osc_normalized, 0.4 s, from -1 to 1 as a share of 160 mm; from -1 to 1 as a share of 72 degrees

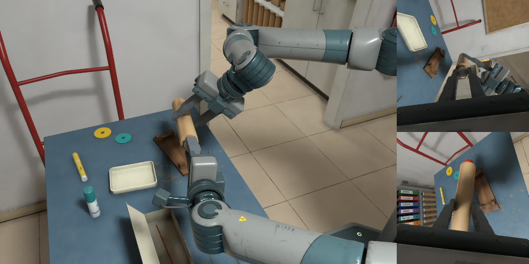R 660 -338 995, 51 -45 -73, -70 27 -66, 44. L 689 -202 1020, -20 -96 -18, -13 -15 98, 26. Camera 885 358 1544, -28 -73 -63, -93 36 -1

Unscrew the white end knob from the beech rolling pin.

[0.000, 0.000, 0.000, 0.000, 0.000, 0.000, 0.47, 0.003, -0.004, -0.003, -0.009, -0.040, -0.009, 0.39]
